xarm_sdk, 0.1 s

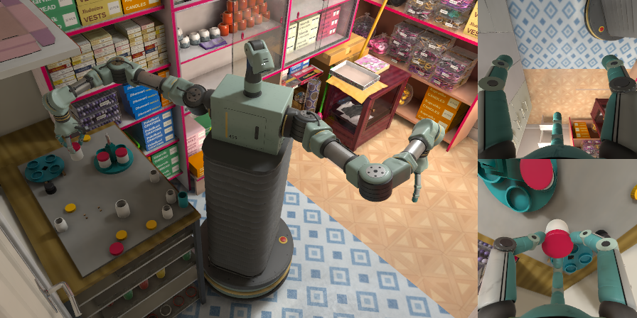R 262 -707 152, 0 0 -100, 92 -40 0, 43, tips 0 -29 145, 25 16 145, -25 16 145. L 50 606 245, 0 0 -100, 0 -100 0, 142, tips 0 82 147, 71 -41 147, -71 -41 147. Base. Camera 1146 337 1270, -67 -23 -70, -35 94 3
right.set_servo_cartesian([262.0, -706.6, 152.5, 179.9, -0.1, 66.3])
right.set_gripper_position(257)
right.move_thumb(0.0, -28.8, 145.0)
right.move_index(24.9, 15.8, 145.2)
right.move_middle(-25.5, 15.9, 145.3)
left.set_servo_cartesian([49.9, 606.4, 244.6, 180.0, 0.1, 0.0])
left.set_gripper_position(850)
left.move_thumb(0.0, 82.0, 146.6)
left.move_index(71.1, -41.0, 146.5)
left.move_middle(-71.1, -41.0, 146.5)
base.move(0.0, 0.0, 0.0)

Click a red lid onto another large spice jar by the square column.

right.set_servo_cartesian([195.5, -715.9, 182.7, 179.9, -0.1, 73.3])
right.set_gripper_position(168)
right.move_thumb(0.0, -0.3, 131.0)
right.move_index(-9.9, -5.2, 122.9)
right.move_middle(10.0, -5.3, 123.0)
left.set_servo_cartesian([49.5, 606.6, 244.4, 179.9, 0.2, 0.0])
base.move(0.1, 0.0, 0.0)
